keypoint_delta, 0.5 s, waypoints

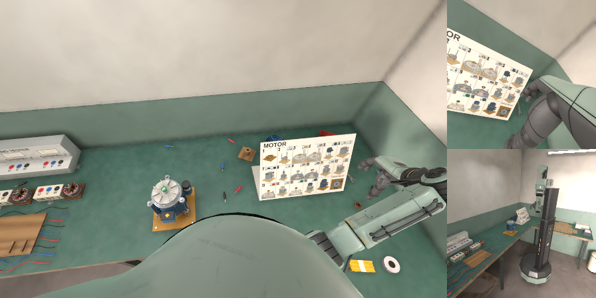R 525 660 330, -3 100 1, 24 -1 97, 101, tips 20 -4 149, 30 118 150, 8 114 149, -13 49 80. Base. Head 12 54. Camera 923, 0 81 58, 100 0 0

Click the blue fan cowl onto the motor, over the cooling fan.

R432448595497498535506503451t500522500i500480499m500481500r500500500 B500500500 E500500
